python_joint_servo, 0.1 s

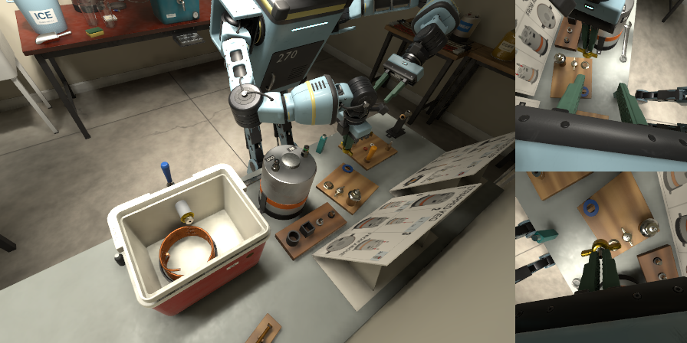R joints 93 28 -69 93 80 -92 -18, 517 -93 970, 1 21 -98, 98 -19 -3, 6. L joints 137 40 -117 106 140 -40 131, 475 54 1091, 1 -70 -71, -100 0 -1, 48. Torso joints 457. Base. Camera 847 -720 1542, -51 40 -76, 56 83 6
right.servo_j([1.621, 0.493, -1.207, 1.631, 1.404, -1.605, -0.307])
right.gripper.move(0.006)
left.servo_j([2.390, 0.697, -2.042, 1.855, 2.446, -0.702, 2.285])
left.gripper.move(0.048)
torso.move(0.457)
base.move(0.000, 0.000, 0.000)

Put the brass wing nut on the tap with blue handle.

right.servo_j([1.631, 0.533, -1.189, 1.685, 1.438, -1.605, -0.623])
right.gripper.move(0.000)
